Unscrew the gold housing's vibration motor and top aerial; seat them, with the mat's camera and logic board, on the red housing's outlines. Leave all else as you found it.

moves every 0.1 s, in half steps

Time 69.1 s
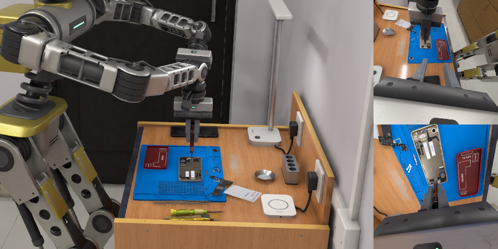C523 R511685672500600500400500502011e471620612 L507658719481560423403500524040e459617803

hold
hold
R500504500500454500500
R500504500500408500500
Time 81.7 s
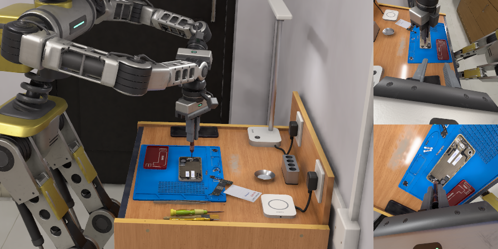C523 R512684672500600500430500429011e472616613 L507658719481560423403500524040e459617803

R500500500500614500500
R500500500500614500500
R500500500500604500500
R500500500500566500500
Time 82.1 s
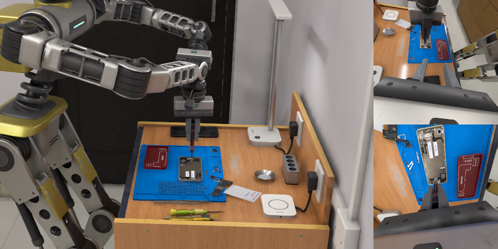C523 R512684672500600500400500498011e472618613 L507658719481560423403500524040e459617803

hold
R500500500500504500500
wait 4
R500502500
hold
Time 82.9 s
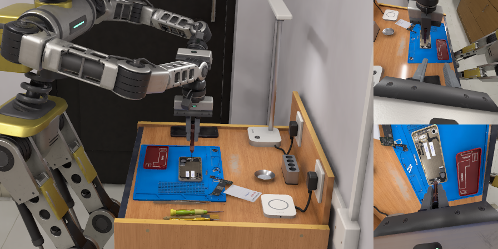C523 R512684672500600500400500503011e472618613 L507658719481560423403500524040e459617803

R500504500
hold
R500504500
R500504500
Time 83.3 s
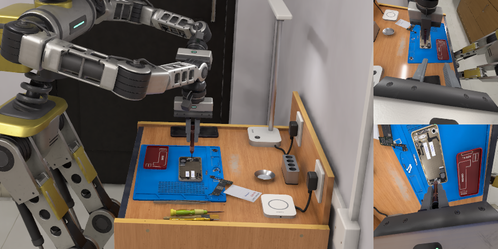C523 R512685672500600500400500503011e472618613 L507658719481560423403500524040e459617803

hold
hold
R500504500500454500500
R500504500500408500500
R500504500500390500500
